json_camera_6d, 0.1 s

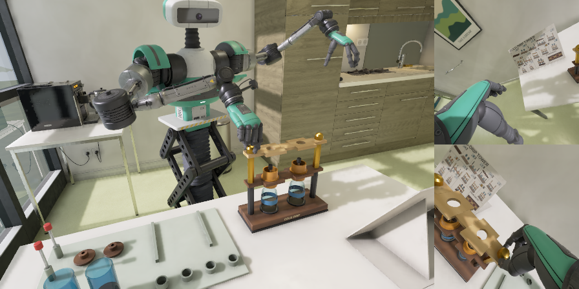R 101 9 734, 5 92 38, 54 29 -79, 10, tips 15 29 125, 17 65 126, 7 44 70, -10 40 62, -22 40 56. L 525 -348 1042, 5 92 38, -61 -28 74, 96, tips 15 12 123, 21 -106 124, 4 -106 125, -13 -107 122, -28 -104 102. Base. Camera 1309, -5 -92 -38
{"right": {"position": [0.101, 0.009, 0.734], "rotation": [0.839, -0.248, 0.485, 0.542, 0.295, -0.787], "gripper": 0.010, "thumb": [0.015, 0.029, 0.125], "index": [0.017, 0.065, 0.126], "middle": [0.007, 0.044, 0.070], "ring": [-0.010, 0.040, 0.062], "little": [-0.022, 0.040, 0.056]}, "left": {"position": [0.525, -0.348, 1.042], "rotation": [-0.791, 0.273, -0.548, -0.610, -0.275, 0.743], "gripper": 0.096, "thumb": [0.015, 0.012, 0.123], "index": [0.021, -0.106, 0.124], "middle": [0.004, -0.106, 0.125], "ring": [-0.013, -0.107, 0.122], "little": [-0.028, -0.104, 0.102]}, "base": [0.000, 0.000, 0.000]}

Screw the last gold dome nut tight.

{"right": {"position": [0.102, 0.008, 0.734], "rotation": [0.839, -0.248, 0.484, 0.542, 0.295, -0.787], "gripper": 0.011, "thumb": [0.017, 0.025, 0.125], "index": [0.014, 0.069, 0.126], "middle": [0.006, 0.044, 0.070], "ring": [-0.010, 0.040, 0.062], "little": [-0.022, 0.040, 0.055]}, "left": {"position": [0.525, -0.348, 1.042], "rotation": [-0.791, 0.272, -0.548, -0.610, -0.275, 0.743], "gripper": 0.096, "thumb": [0.015, 0.012, 0.123], "index": [0.021, -0.106, 0.124], "middle": [0.004, -0.106, 0.125], "ring": [-0.013, -0.107, 0.122], "little": [-0.028, -0.104, 0.102]}, "base": [0.000, 0.000, 0.000]}
